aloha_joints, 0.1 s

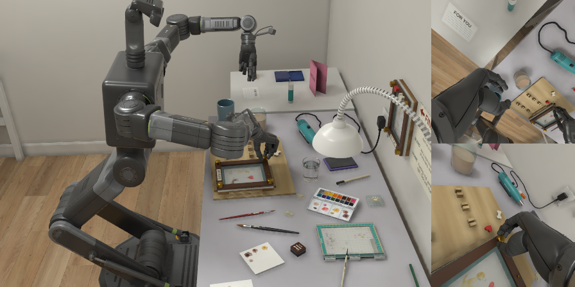R joints 96 28 -111 111 49 -48 62, 457 2 54, 0 0 -100, 76 64 -1, 12, tips 14 33 124, 24 59 125, 6 61 125, -10 43 55, -22 42 51. L joints 116 79 -109 87 119 -91 92, 421 401 202, -9 -88 -47, -5 -47 88, 23, tips 15 -27 124, 24 -66 125, 6 -66 125, -10 -40 66, -21 -39 59. Torso joints 231. Base. Camera 381 -1607 1117, -5 85 -53, 100 3 -5
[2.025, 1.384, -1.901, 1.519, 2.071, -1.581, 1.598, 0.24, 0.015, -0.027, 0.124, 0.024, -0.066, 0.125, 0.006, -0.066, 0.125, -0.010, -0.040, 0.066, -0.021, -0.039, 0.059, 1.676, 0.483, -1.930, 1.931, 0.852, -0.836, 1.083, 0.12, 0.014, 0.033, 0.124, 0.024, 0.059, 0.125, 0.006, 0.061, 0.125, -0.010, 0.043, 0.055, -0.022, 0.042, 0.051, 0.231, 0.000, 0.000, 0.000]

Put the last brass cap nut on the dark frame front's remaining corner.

[2.018, 1.382, -1.906, 1.515, 2.072, -1.574, 1.592, 0.24, 0.015, -0.027, 0.124, 0.024, -0.066, 0.125, 0.006, -0.066, 0.125, -0.010, -0.040, 0.066, -0.022, -0.039, 0.059, 1.592, 0.381, -1.852, 1.943, 0.723, -1.245, 1.572, 0.00, 0.016, 0.045, 0.121, 0.023, 0.052, 0.123, 0.006, 0.055, 0.122, -0.010, 0.043, 0.056, -0.022, 0.042, 0.051, 0.233, 0.000, 0.000, 0.000]
